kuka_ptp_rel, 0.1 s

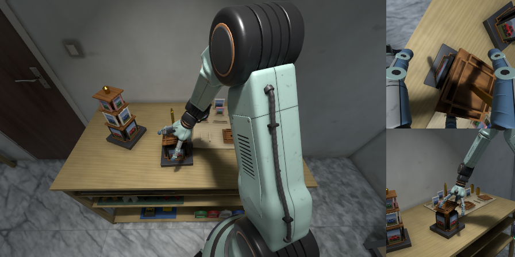R joints 14 24 121 54 30 -31, 465 -17 167, 27 33 -90, 85 -52 7, 142, tips 0 -82 147, 71 41 147, -68 41 148. Torso joints 312. Base. Head -34 47. Camera 35 165 764, 56 -38 -74, -56 -83 0

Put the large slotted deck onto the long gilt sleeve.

PTP_REL {A1 0.12, A2 -0.07, A3 0.22, A4 0.92, A5 0.01, A6 -0.94}
SET_middle({middle_x -1.5, middle_y -0.5, middle_z -0.8})
